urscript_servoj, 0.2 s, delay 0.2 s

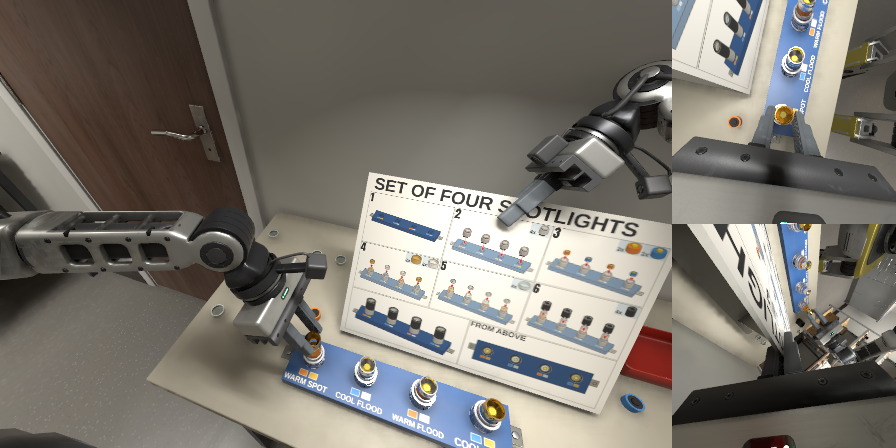R joints 90 35 -87 64 -49 97 -45, 485 -141 247, -39 55 -74, -87 5 50, 3. L joints 59 61 -80 133 79 -62 -26, 297 115 95, -3 -46 -89, -100 5 1, 25. Torso joints 428. Base. Camera 121 23 508, 71 20 -67, 27 -96 0
servoj([1.5760, 0.6150, -1.5105, 1.1220, -0.8517, 1.6881, -0.7847]) # right
rq_move(248) # right
servoj([1.0233, 1.0725, -1.3880, 2.3136, 1.3833, -1.0879, -0.4490]) # left
rq_move(197) # left
set_torso([0.428])
set_base([0.000, 0.000, 0.0000])

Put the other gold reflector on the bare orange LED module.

servoj([1.5648, 0.6021, -1.5124, 1.1059, -0.8547, 1.6833, -0.7923]) # right
rq_move(255) # right
servoj([1.0079, 1.0642, -1.4001, 2.3006, 1.3616, -1.0784, -0.4586]) # left
rq_move(211) # left
set_base([0.000, 0.000, -0.0001])
